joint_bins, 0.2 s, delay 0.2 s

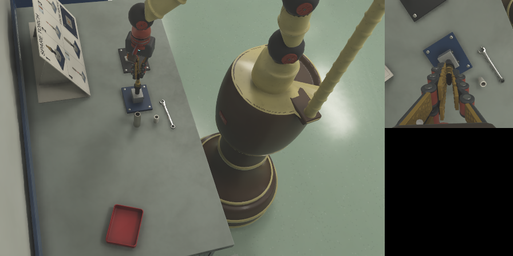R joints 20 7 29 100 0 45 108, 509 -175 160, -1 1 -100, -78 62 1, 8. Torso joints 247. Base. Camera 932 759 1432, -33 -43 -84, -90 42 14

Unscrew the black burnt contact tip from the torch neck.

127 128 128 127 128 128 37 0 128 128 128 128
